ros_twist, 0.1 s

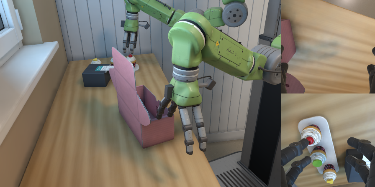R 430 -491 934, 14 -7 -99, 48 88 0, 66, tips 18 -41 147, 18 41 147, -18 41 147, -18 -40 147. L 548 241 927, 10 0 -99, -1 100 0, 126, tips 18 83 143, 18 -83 143, -18 -82 143, -18 82 143. Base. Camera 816 722 1326, -29 -84 -46, -93 36 -6

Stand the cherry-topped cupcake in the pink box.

right_twist: {linear: {x: -0.064, y: -0.100, z: -0.005}, angular: {x: 0.00, y: -0.05, z: -0.32}}
right_gripper: {position: 0.066}
right_thumb: {thumb_x: 0.000, thumb_y: 0.000, thumb_z: 0.000}
right_index: {index_x: 0.000, index_y: 0.000, index_z: 0.000}
right_middle: {middle_x: 0.000, middle_y: 0.000, middle_z: 0.000}
right_ring: {ring_x: 0.000, ring_y: 0.000, ring_z: 0.000}
left_twist: {linear: {x: 0.000, y: -0.004, z: 0.001}, angular: {x: 0.00, y: 0.00, z: 0.00}}
left_gripper: {position: 0.126}
left_thumb: {thumb_x: 0.000, thumb_y: 0.000, thumb_z: 0.000}
left_index: {index_x: 0.000, index_y: 0.000, index_z: 0.000}
left_middle: {middle_x: 0.000, middle_y: 0.000, middle_z: 0.000}
left_ring: {ring_x: 0.000, ring_y: 0.000, ring_z: 0.000}
cmd_vel: {linear: {x: 0.000, y: 0.000}, angular: {z: 0.00}}
